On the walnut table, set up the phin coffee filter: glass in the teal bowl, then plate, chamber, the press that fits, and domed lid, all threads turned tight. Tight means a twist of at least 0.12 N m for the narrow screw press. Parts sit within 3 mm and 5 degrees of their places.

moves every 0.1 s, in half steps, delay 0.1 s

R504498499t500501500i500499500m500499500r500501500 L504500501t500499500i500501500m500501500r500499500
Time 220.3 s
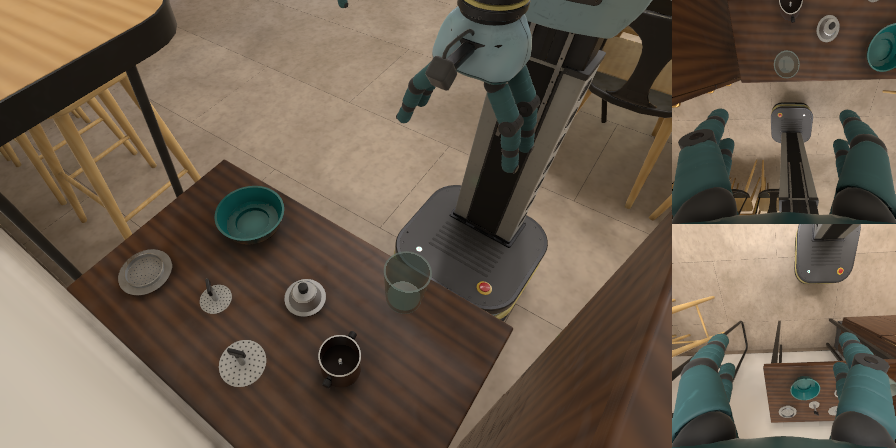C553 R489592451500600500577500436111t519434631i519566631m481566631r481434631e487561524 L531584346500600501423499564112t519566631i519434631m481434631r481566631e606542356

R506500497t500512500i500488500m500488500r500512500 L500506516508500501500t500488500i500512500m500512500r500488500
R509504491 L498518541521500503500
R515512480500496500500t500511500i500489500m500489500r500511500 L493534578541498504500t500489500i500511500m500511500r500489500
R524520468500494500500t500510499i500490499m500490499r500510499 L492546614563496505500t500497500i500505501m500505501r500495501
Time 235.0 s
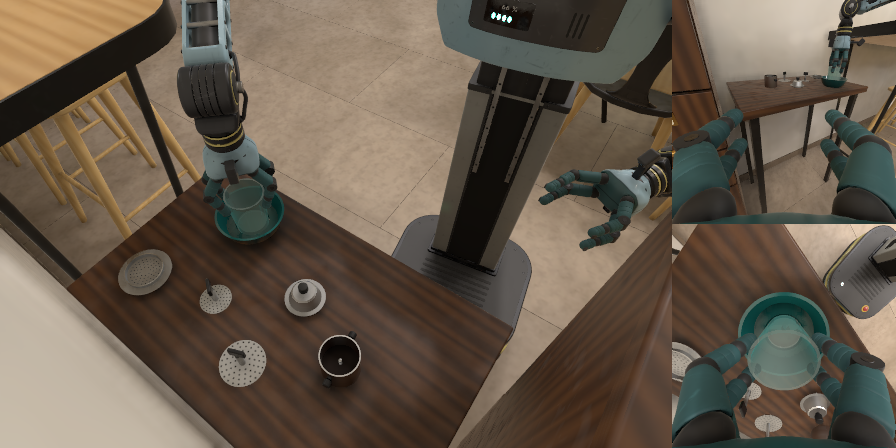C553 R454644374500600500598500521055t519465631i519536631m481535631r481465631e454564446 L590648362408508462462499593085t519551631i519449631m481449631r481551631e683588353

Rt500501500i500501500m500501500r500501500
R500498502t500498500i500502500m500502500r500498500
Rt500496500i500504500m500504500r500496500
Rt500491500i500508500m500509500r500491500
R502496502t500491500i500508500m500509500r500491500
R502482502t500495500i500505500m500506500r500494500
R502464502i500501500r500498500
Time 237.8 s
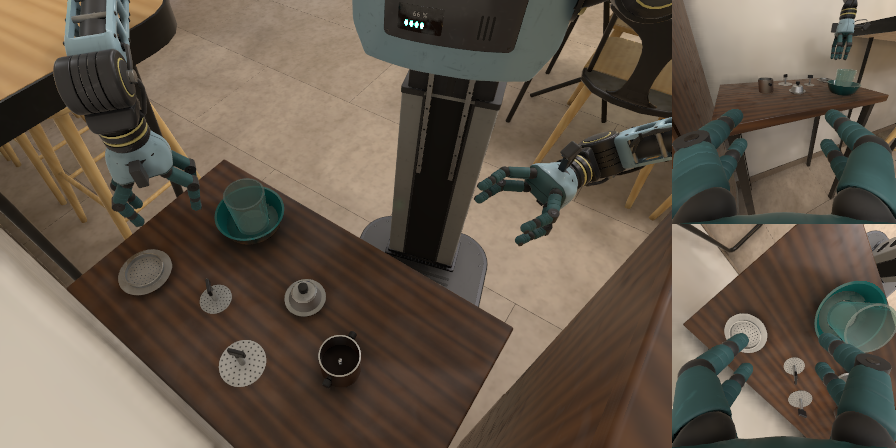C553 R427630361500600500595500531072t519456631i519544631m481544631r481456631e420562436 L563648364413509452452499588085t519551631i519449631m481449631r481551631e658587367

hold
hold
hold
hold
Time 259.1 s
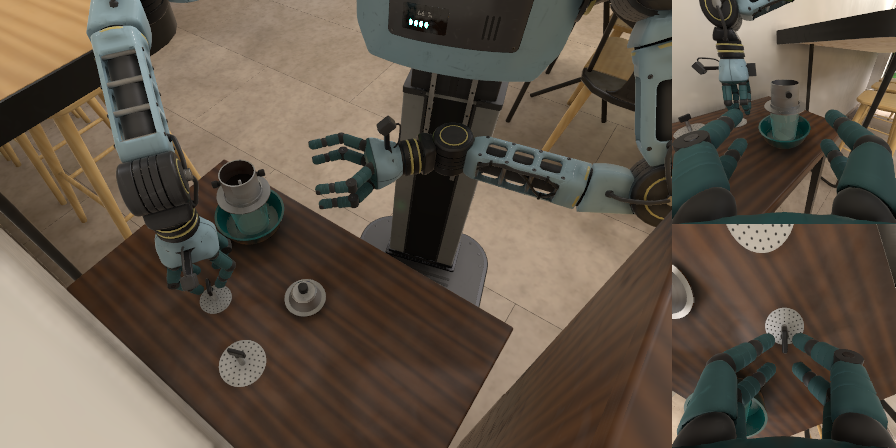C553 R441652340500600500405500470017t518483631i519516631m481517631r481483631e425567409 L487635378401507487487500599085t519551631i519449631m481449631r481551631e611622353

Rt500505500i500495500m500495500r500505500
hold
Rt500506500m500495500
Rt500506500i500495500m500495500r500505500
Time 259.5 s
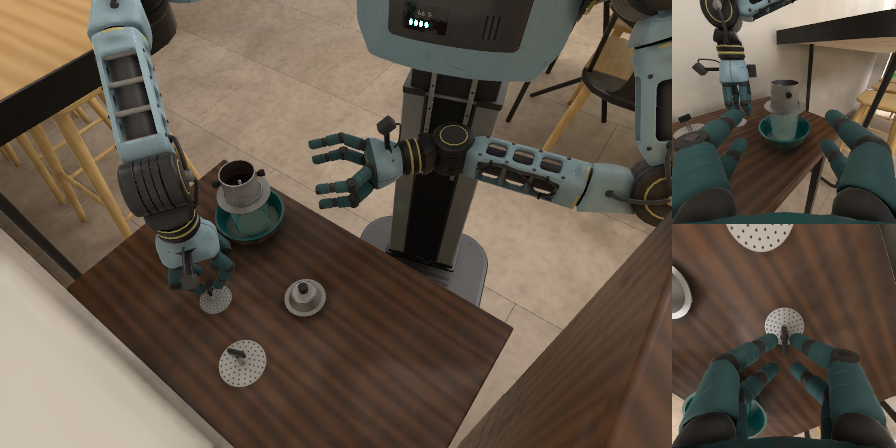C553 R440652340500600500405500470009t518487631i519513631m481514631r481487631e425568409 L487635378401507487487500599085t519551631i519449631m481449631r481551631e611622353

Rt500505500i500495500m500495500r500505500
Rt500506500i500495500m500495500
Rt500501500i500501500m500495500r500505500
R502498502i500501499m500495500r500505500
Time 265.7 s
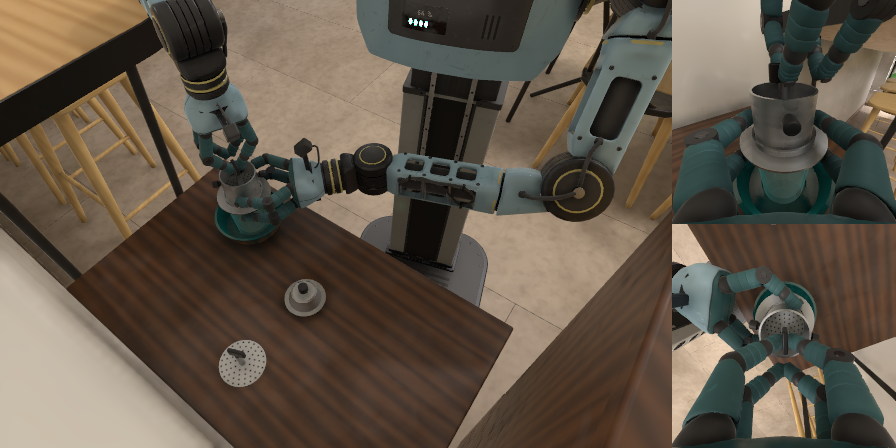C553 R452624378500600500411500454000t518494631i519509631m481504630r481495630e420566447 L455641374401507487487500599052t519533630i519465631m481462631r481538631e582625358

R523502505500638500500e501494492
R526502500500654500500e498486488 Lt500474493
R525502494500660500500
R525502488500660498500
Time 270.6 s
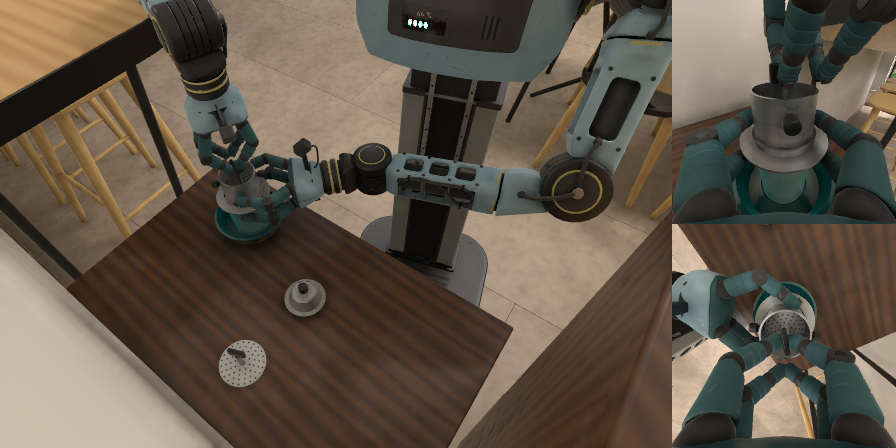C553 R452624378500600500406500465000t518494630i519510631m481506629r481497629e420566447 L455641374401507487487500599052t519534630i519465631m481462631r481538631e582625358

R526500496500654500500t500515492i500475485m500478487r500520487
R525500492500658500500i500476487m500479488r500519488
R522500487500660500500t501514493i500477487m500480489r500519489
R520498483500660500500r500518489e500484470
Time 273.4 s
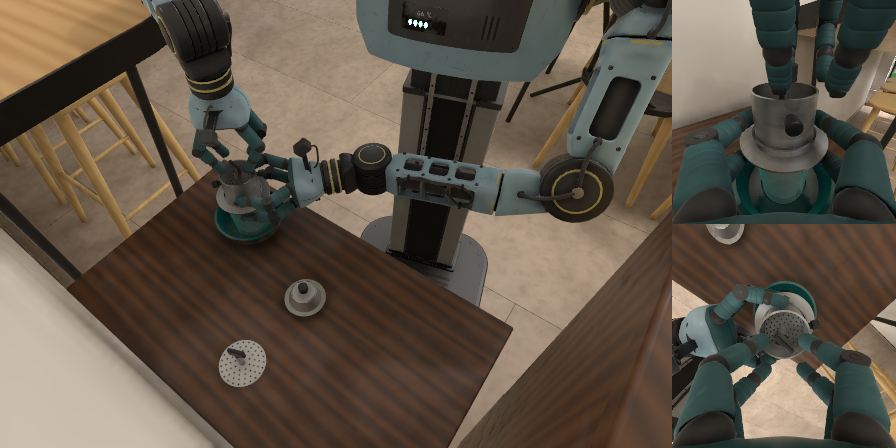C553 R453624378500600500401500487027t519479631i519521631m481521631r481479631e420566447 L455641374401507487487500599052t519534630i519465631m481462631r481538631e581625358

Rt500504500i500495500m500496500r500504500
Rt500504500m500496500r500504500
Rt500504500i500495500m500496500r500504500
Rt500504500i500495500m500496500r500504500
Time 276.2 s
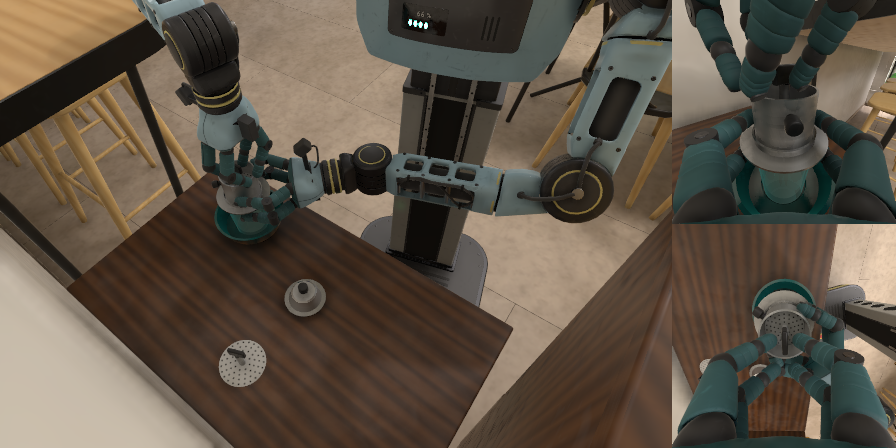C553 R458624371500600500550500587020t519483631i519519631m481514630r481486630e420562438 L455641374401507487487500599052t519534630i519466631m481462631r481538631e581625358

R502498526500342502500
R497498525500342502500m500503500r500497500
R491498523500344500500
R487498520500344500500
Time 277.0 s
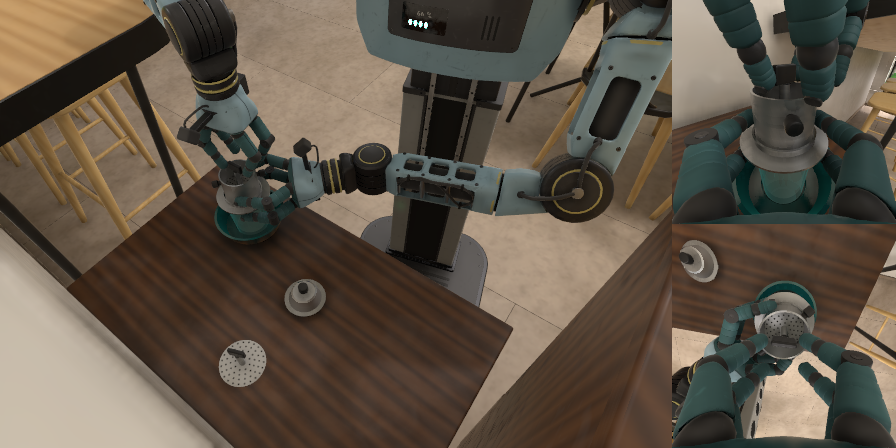C553 R455624378500600500406500533031t519476631i519524631m481524631r481476631e420565446 L455641374401507487487500599052t519534630i519466631m481462631r481538631e581625358

R482498499500366500500i500496500r500504500
R490498499500412500500t500504500i500496500m500495500r500504500
Ri500496500m500495500r500504500
Rt500504500i500496500r500504500
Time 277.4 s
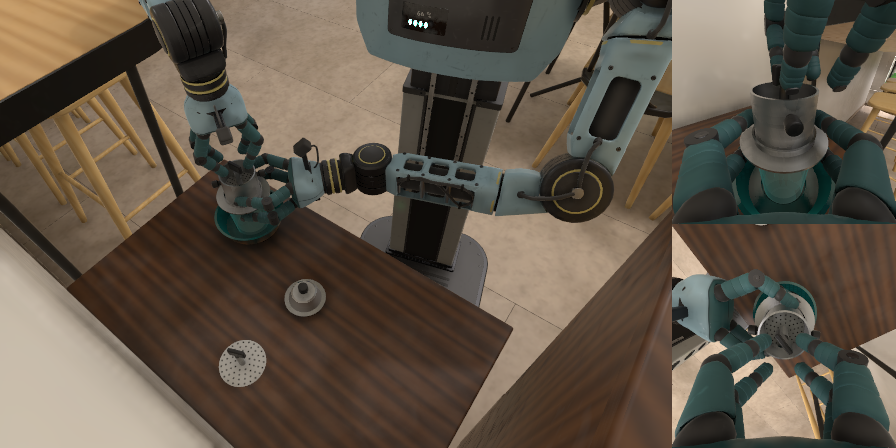C553 R452624378501600500409501459023t519480631i519519631m481519631r481480631e420566447 L455641374401507487487500599052t519534630i519466631m481462631r481538631e581625358

Rt500504500i500496500m500495500r500504500
Ri500496500m500495500r500504500
Rt500504500i500496500r500504500
Rt500504500i500496500m500495500r500504500
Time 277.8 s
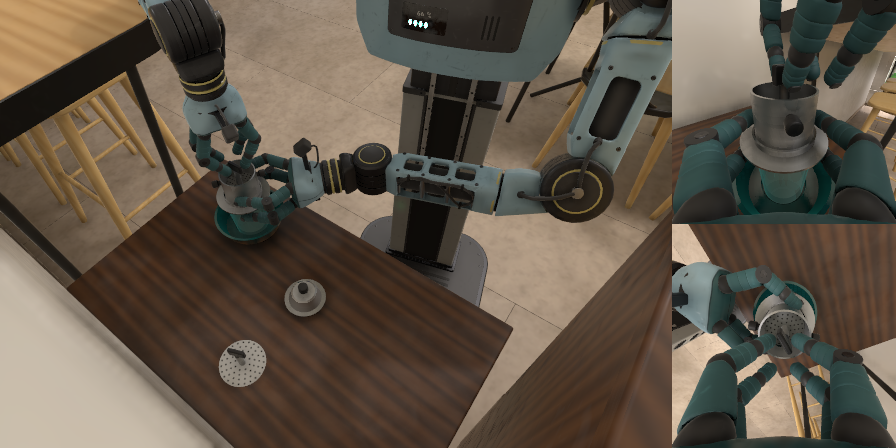C553 R452624378501600500412501453014t519485631i519515631m481514631r481484631e420566448 L455641374401507487487500599052t519534630i519466631m481462631r481538631e581625358

R506498501498514502500i500496500m500495500r500504500e502492500
R512498502500558502500t500504500i500496500r500504500
R521498503500606500500t500504500i500501500m500495500r500501500
R525500503500638500500t500501500i500499500m500499500
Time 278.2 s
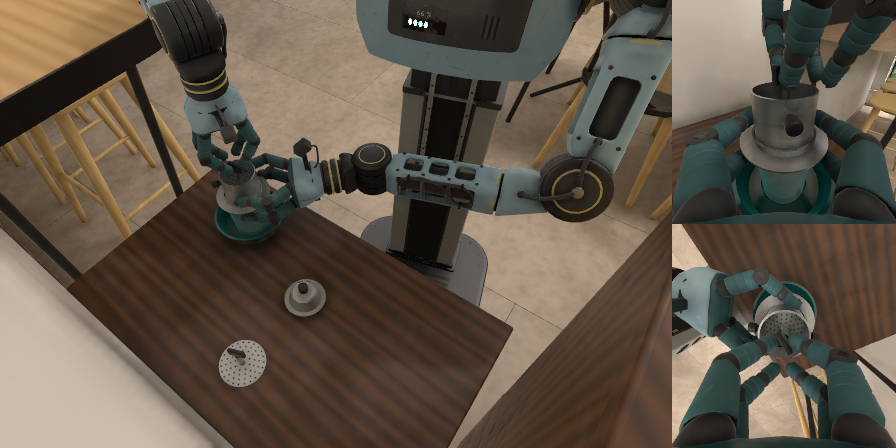C553 R452624378500600500408500461007t519488631i519512631m481509631r481489631e420565447 L455641374401507487487500599052t519534630i519466631m481462631r481538631e581625358

R528500498500652500500t500505498i500489496m500492496r500508497
R525502492500658500500t500510495i500480491m500485491r500516492 Li500544481m500547481r500453481
R525500488500660500500t500513493i500476487m500481488r500520489e500486472
R522500483500660500500i500478488m500483490r500518490e498482472
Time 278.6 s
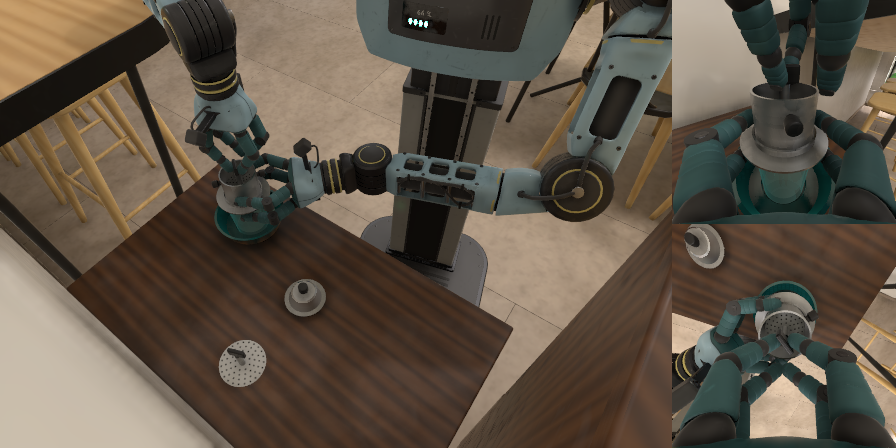C553 R456624378500600500408500539004t518490630i519511631m481504629r481492630e420565445 L455641374401507487487500599052t519534630i519465631m481462631r481538631e581624358

R517498479500660500500t500512494m500482490
R511498478500660500500r500518491
R507498477500660500500
R501498476500660500500m500483490
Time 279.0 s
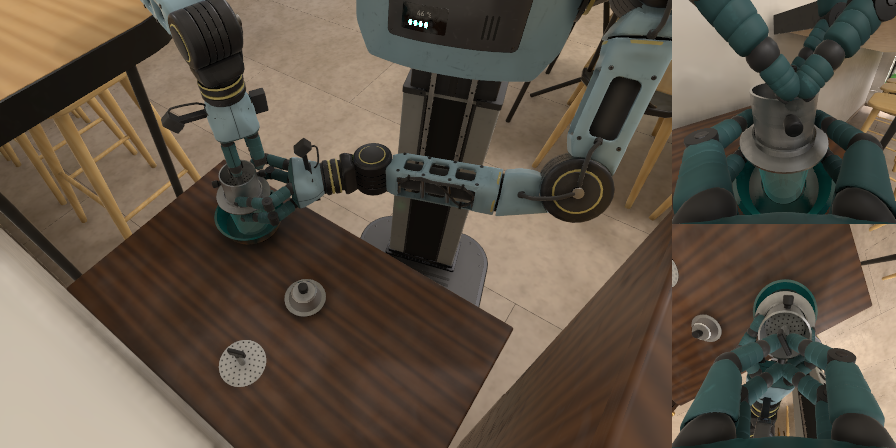C553 R458624375500600500473500596001t518492629i519510630m481503629r481493629e420562440 L455641374401507487487500599052t519534630i519465631m481462631r481538631e581625358

R495498477500660500500e501490480
R489498479500660500500e502488486
R488498484500644502500t500508497i500486493m500488494r500512494e501492490
Rt500502500i500497499m500497499r500503499
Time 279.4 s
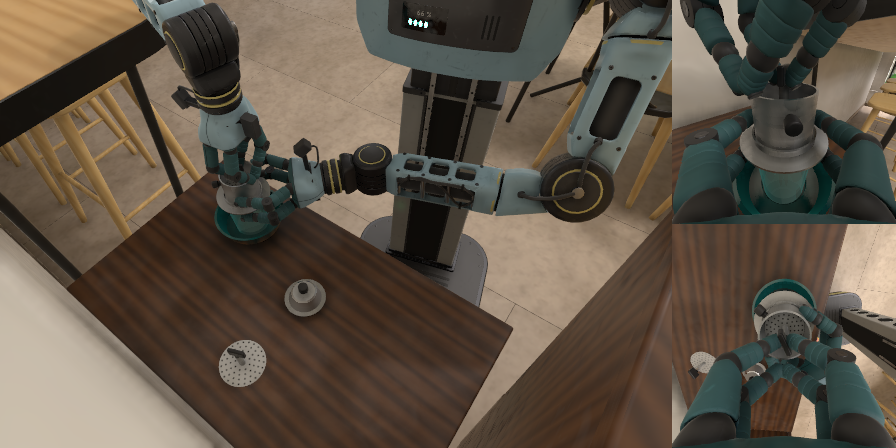C553 R457624371501600500559499581001t518492629i519509630m481504629r481493629e420561437 L455641374401507487487500599052t519534630i519465631m481462631r481538631e581625358

R500498498500528500500t500498500i500502500m500502500r500498500
R511498507498452500500t500496500i500503500m500503500r500496500
R516498514498396500500t500493500i500506500m500509500r500493500
R517496520500362500500t500487501i500514500m500516501r500487501
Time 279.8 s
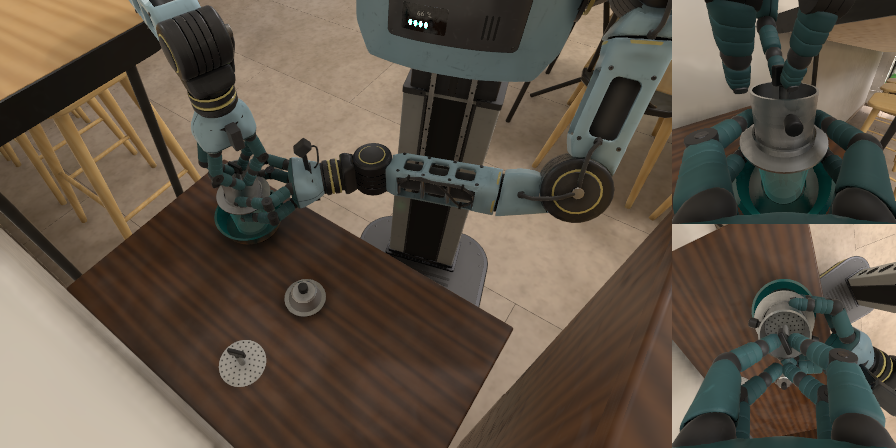C553 R456624370501600500580500560006t519490630i519512631m481506630r481491630e420561436 L455641374401507487487500599052t519534630i519466631m481462631r481538631e581625358

R514498524500350502500i500511500m500516501r500488501e498502516
R508498527500346500500m500512501r500491501e499502522
R504498526500344500500r500495500
R497498525500342500500t500499500
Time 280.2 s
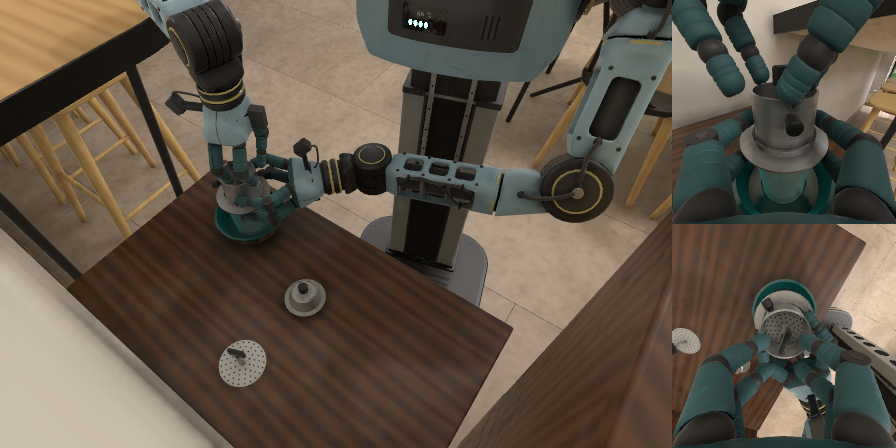C553 R458624373500600500513500599029t519477631i519523631m481521631r481479631e420562439 L455641374401507487487500599052t519534631i519466631m481462631r481538631e581625358

R493500523500342500500t500499500
R489500522500344500500r500499500
R484498518500344500500
R480498513498344500500
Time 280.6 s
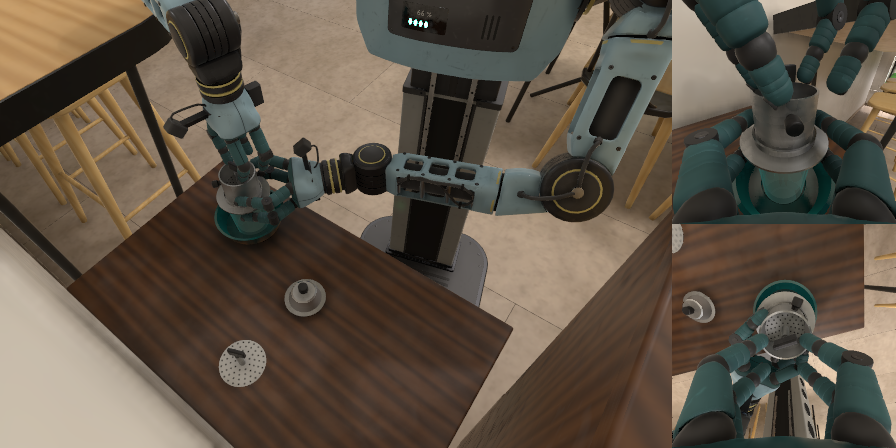C553 R457624377500600500432500573031t519476631i519524631m481523631r481476631e420564443 L455641374401507487487500599052t519534631i519466631m481462631r481538631e581625358

R479498507498342500500t500505500i500496500m500496500r500504500
R480498503498342500500
R482500499500358502500m500496500
R488498498500402502500t500505500i500496500m500496500r500504500
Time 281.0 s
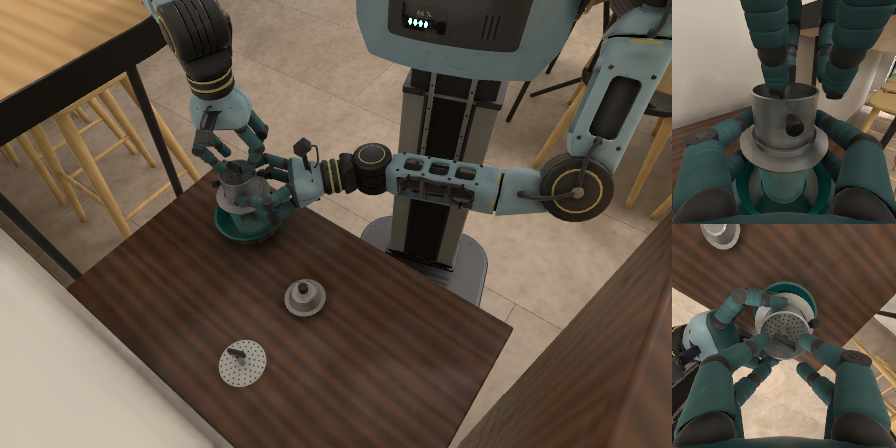C553 R454624378501600500400501494026t519479631i519522631m481521631r481478631e420566447 L455641374401507487487500599052t519534631i519466631m481462631r481538631e581624358

Rt500504500i500496500m500496500r500504500
R500498502500480500500t500504500m500496500r500504500
Rt500505500i500496500m500496500r500504500
R502500502500498500500i500496500m500496500r500504500
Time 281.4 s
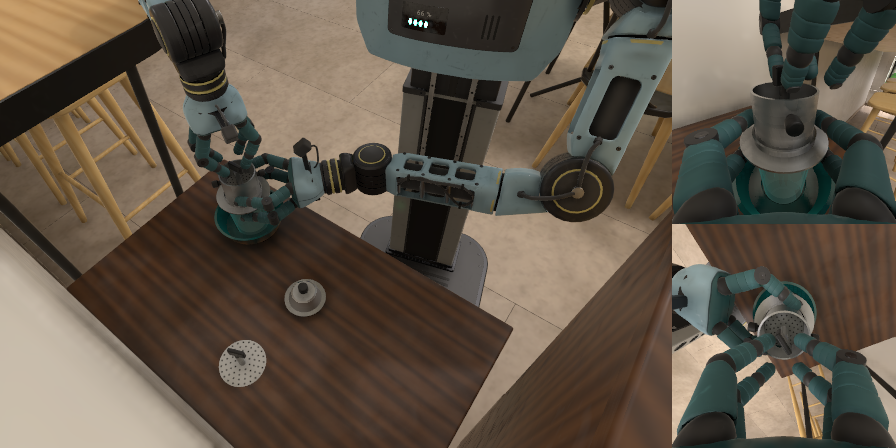C553 R452624378500600500412500453017t519484631i519518631m481517631r481483631e420566447 L455641374401507487487500599052t519534631i519466631m481462631r481538631e581625358

Rt500505500m500496500r500504500
Rt500505500i500496500m500496500r500504500
Rt500505500i500496500m500496500r500504500
Rt500499500m500496500r500504500
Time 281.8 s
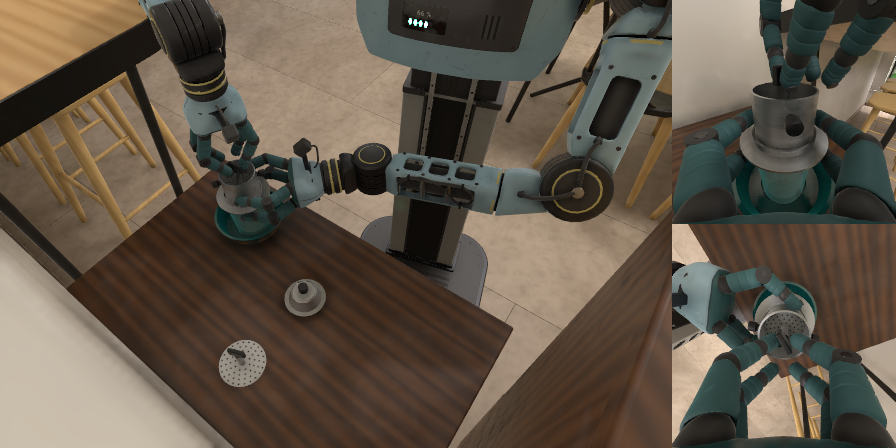C553 R452624378500600500412500452008t518489631i519514631m481513631r481487631e420566447 L455641374401507487487500599052t519534631i519466631m481462631r481538631e581625358

R504498501500512500500i500499501m500496501r500504501e502492500
R510498503500554500500i500501500m500502500r500504500
R519500503500602500500r500504500
R527500502500636500500t500502499i500498499m500498499r500501499
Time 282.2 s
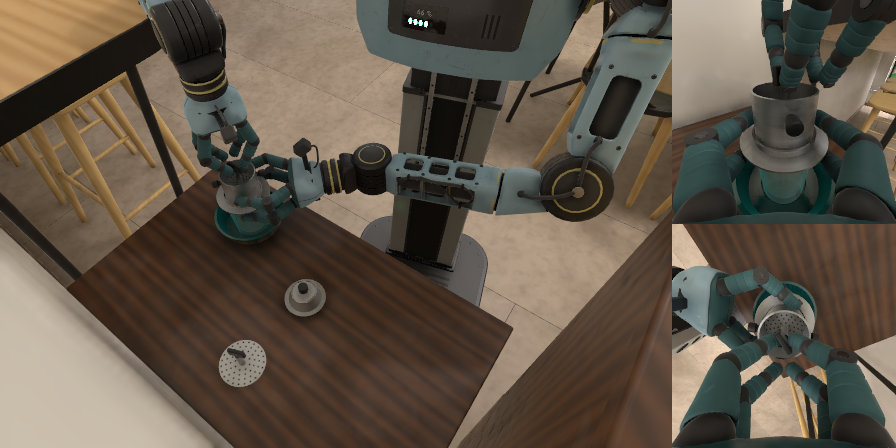C553 R452624378500600500408500460008t518488631i519512631m481509631r481491631e420565447 L455641374401507487487500599052t519534631i519466631m481462631r481538631e581624358

R528500498500652500500t500508497i500488496m500488496r500509496
R527500492500658500500t500513494i500480491m500480491r500516491e501488476
R525500488500660500500t500515493i500476488m500478489r500520489
R522498485500660500500r500519489
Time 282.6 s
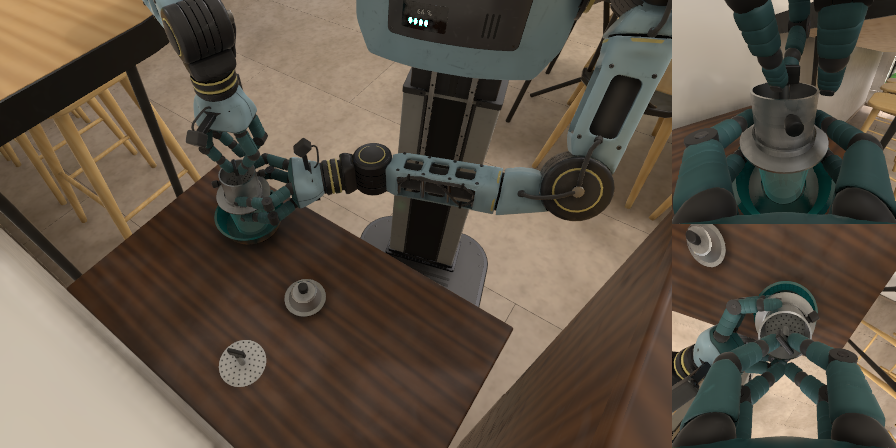C553 R456625378500600500407500537004t518491630i519511631m481506630r481494630e420565445 L455641374401507487487500599052t519534631i519466631m481462631r481538631e581624358

R518498481500660500500t500512495
R513498478500660500500i500479489
R507498477500660500500e502484469
R501498476500660500500
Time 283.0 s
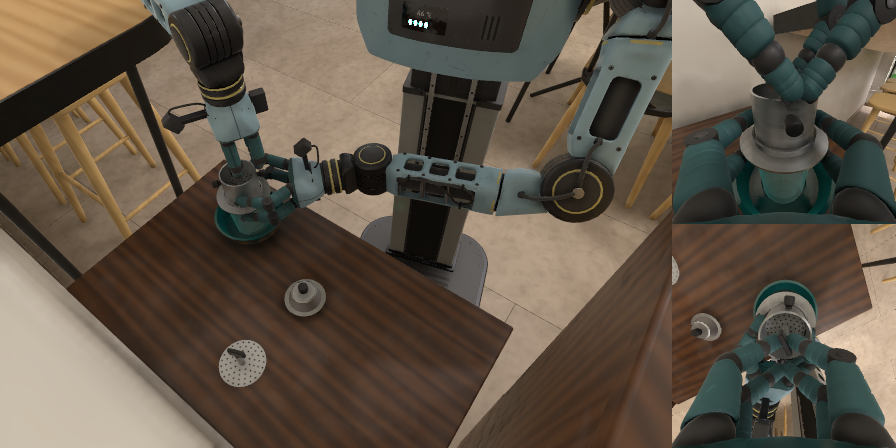C553 R458625375500600500471500596002t518492630i519510630m481505630r481495630e420563440 L455641374401507487487500599052t519534631i519466631m481462631r481538631e581625358

R495498477500660500500
R491498479500660500500
R488498484500646500500t500508496i500485493m500486493r500513493
R492498489500598500500t500502499i500495498m500496498r500504498
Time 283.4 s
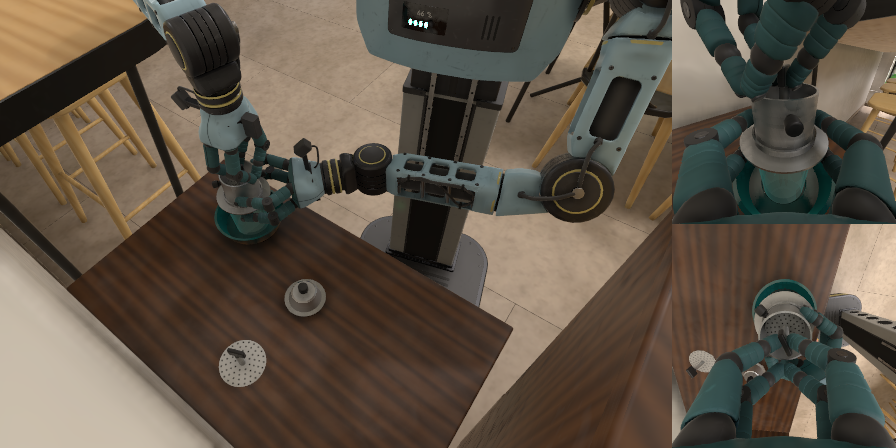C553 R457625371500600500557500582002t518492630i519510630m481505630r481495630e420561437 L455641374401507487487500599052t519534631i519466631m481462631r481538631e581625358

R499498496500536500500t500499500i500501500m500501500r500499500
R509498507500460500500t500497500i500503500m500503500r500497500
R516496514500402500500t500495500i500505500m500506500r500494500e499498506
R517496520498364500500t500485501i500515500m500515501r500485501e500500512
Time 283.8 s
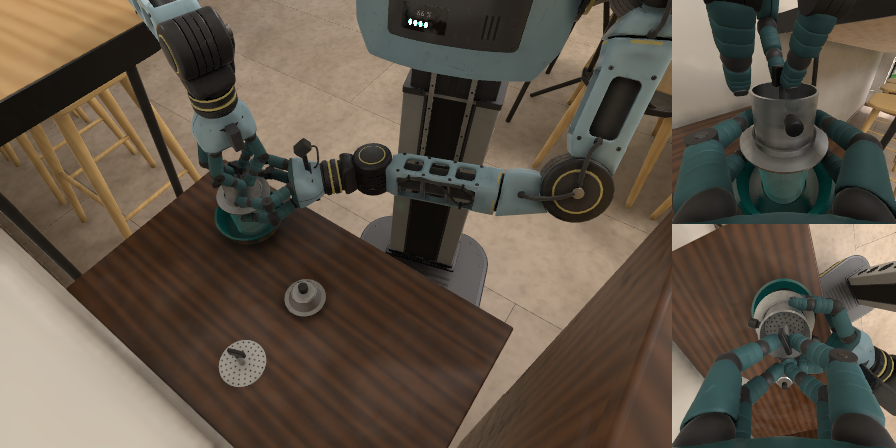C553 R456624370501600500581499559005t518490630i519512631m481507630r481493630e420562436 L455641374401507487487499599052t519534631i519466631m481462631r481538631e581625358

R514498524498350500500t500487501i500512500m500515501r500485501e502498514
R510500527500344500500i500508501e499506520
R504498526500344502500i500502500e499506522
R497498525500342502500m500503500r500497500
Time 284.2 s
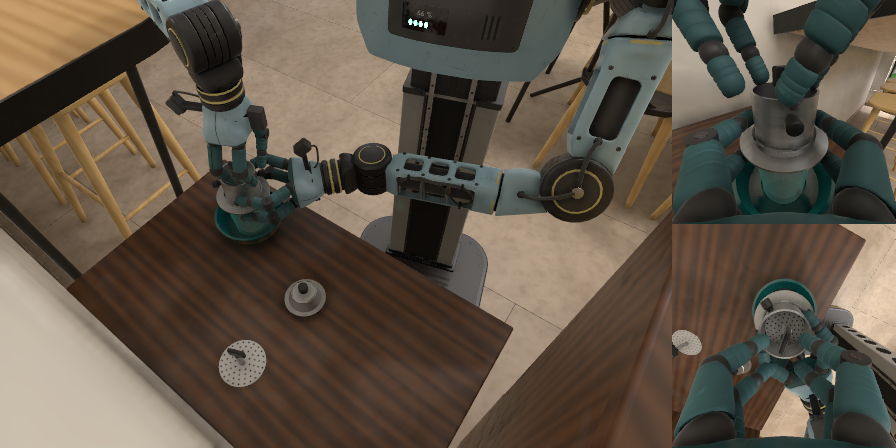C553 R458624373501600500515500599030t518477631i519524631m481521631r481479631e420562439 L455641374401507487487500599052t519534631i519466631m481462631r481538631e581625358

R493498523500342500500
R489498522500342500500
R484500518500344500500
R480500513500344500500
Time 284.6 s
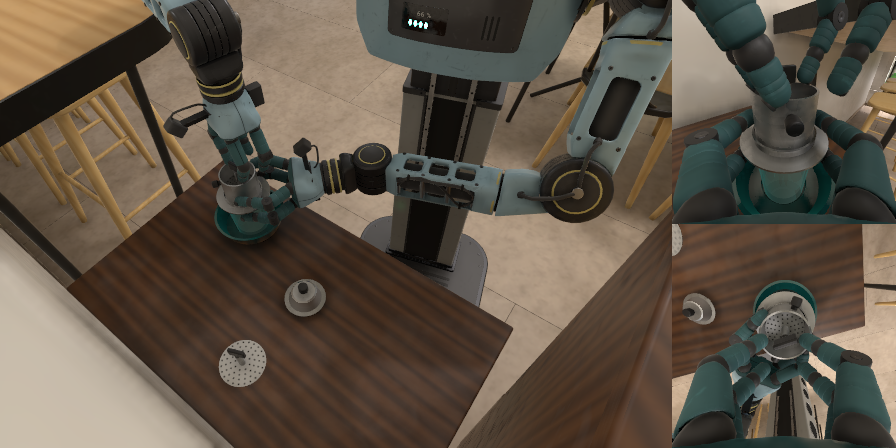C553 R457624377500600500433500574031t518476631i519524631m481524631r481476631e420564443 L455641374401507487487500599052t519534631i519466631m481462631r481538631e581625358

R479500509500344500500t500505500i500495500m500495500r500505500
R480498503500342500500
R482498499500354500500t500505500m500495500r500505500
R488498498498396500500t500505500i500495500m500495500r500505500e503496508
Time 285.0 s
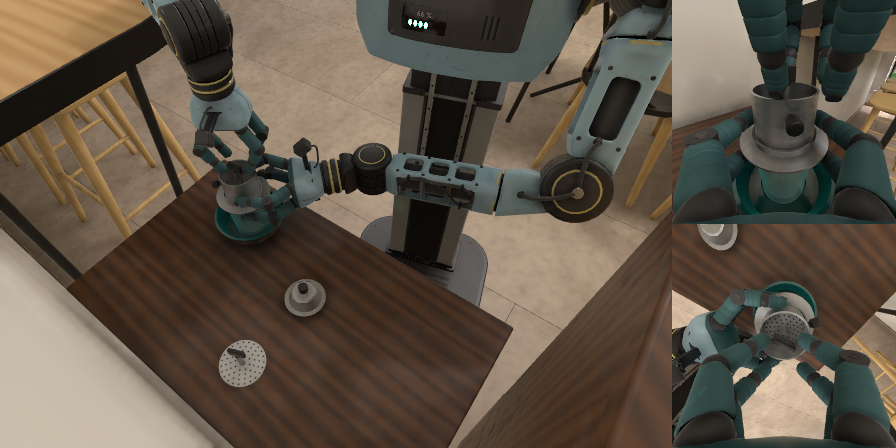C553 R454624378500600500400500496025t518479631i519521631m481521631r481479631e420566447 L455641374401507487487500599052t519534631i519466631m481462631r481538631e581625358

Rt500505500i500495500m500495500r500505500
Rt500505500i500495500m500495500r500505500
Rt500505500i500495500m500495500r500505500
Rt500505500i500495500m500495500r500505500
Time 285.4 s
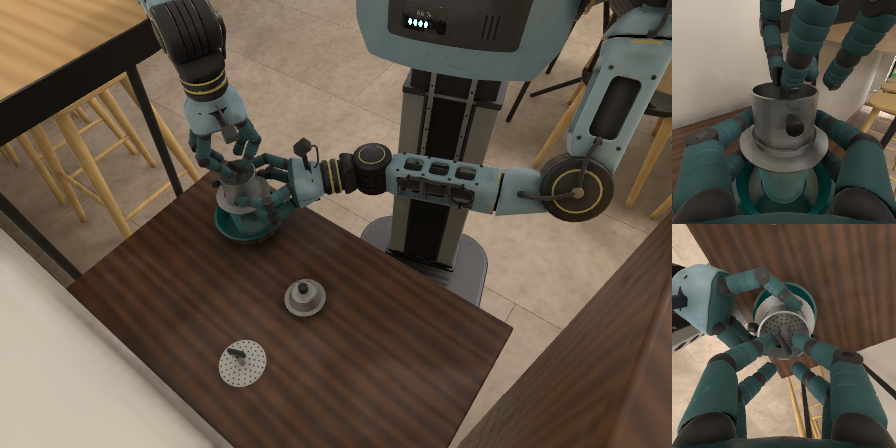C553 R452624378501600500412500453014t518485631i519515631m481516631r481484631e420565448 L455641374401507487487500599052t519534631i519466631m481462631r481538631e581625358

Rt500505500i500495500m500495500r500505500
Rt500505500i500495500m500495500r500505500
R504498501500508502500t501500500i500499500m500495500r500505500
R511498505500550500500t500499500m500495500r500505500
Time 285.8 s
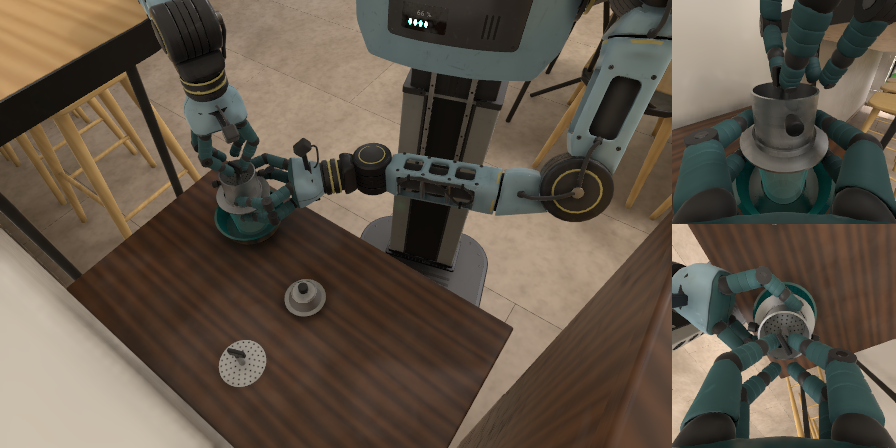C553 R452624378501600500412500452005t518489632i519511631m481510631r481490631e420565448 L455641374401507487487500599052t519534631i519466631m481462631r481538631e581625358

R519500505500598500500i500500499m500495500r500505500
R525500503500634500500t500508497i500490496m500493496r500507496
R526500500502650500500t500514494i500482492m500485492r500515492
R525500494500656500500t500518492i500475488m500479487r500520487
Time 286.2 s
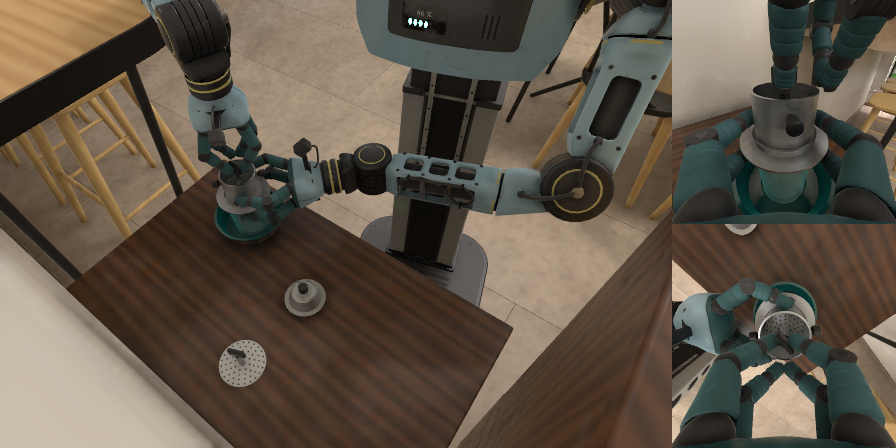C553 R454624378500600500400500492007t518489631i519512631m481506632r481493631e420565447 L455641374401507487487500599052t519534631i519466631m481462631r481538631e581625358

R525500488500660500500t500515493m500480488e498486474
R522500485500660500500r500519489
R518498481500660500500
R513498478500660500500m500481489
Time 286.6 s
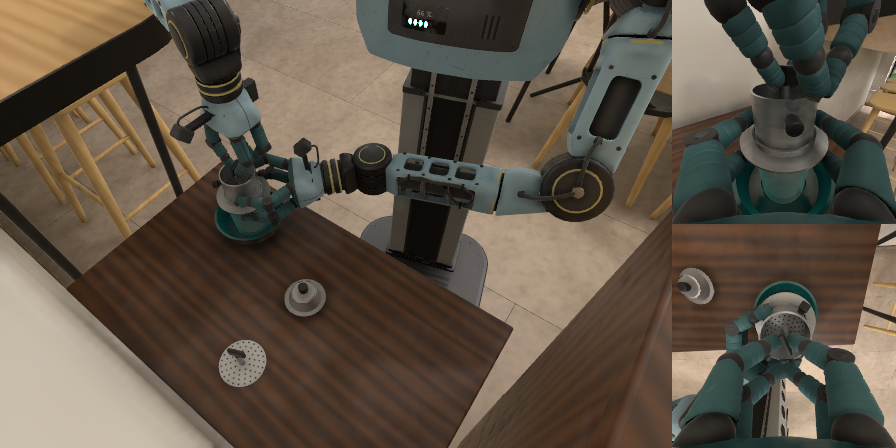C553 R457625376500600500431500572001t518492630i519510631m481505630r481495630e420564443 L455641374401507487487500599052t519534631i519466631m481462631r481538631e581625358

R509498477500660500500
R503500475500660500500e499488478
R497500476500660500500e499488482
R491500479500660500500e502490484
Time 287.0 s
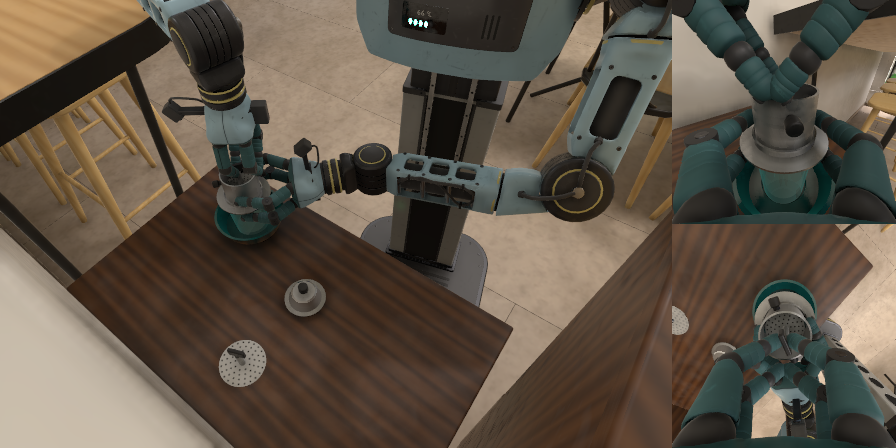C553 R458625373500600500513500599001t519492630i519510631m481505630r481495630e420562438 L455641374401507487487500599052t519534631i519466631m481462631r481538631e581625358

R487500482500650500500t500510495i500482491m500485492r500514492
R490498489498604500500t500504499i500494498m500495498r500505498
R497498496498544500500t500499500i500501500m500501500r500499500
R509498505498468500500t500497500i500503500m500503500r500497500
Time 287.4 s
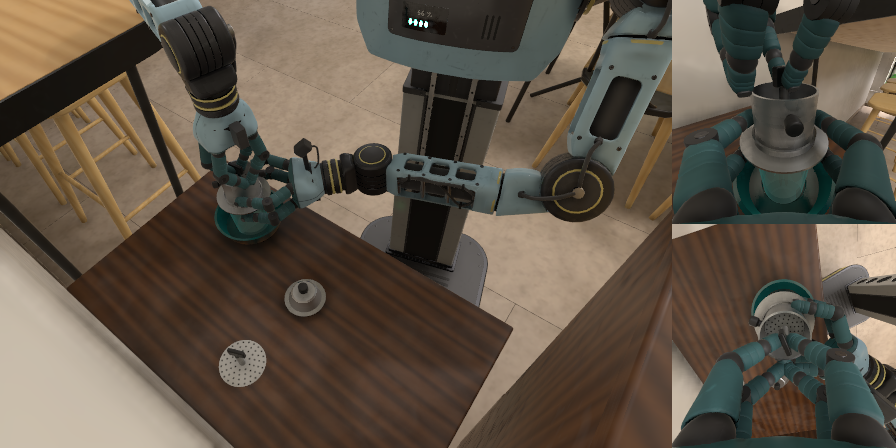C553 R456625370500600500581499558002t519492631i519510631m481505630r481494630e420561436 L455641374401507487487499599052t519534631i519466631m481462631r481538631e581625358

R516498512500406500500t500495500i500505500m500505500r500495500
R517498518500366500500t500484499i500515499m500516500r500485500
R514498524500350500500t500487500i500513499r500485500e500504514
R510498525500346500500i500509499m500513500e499500520
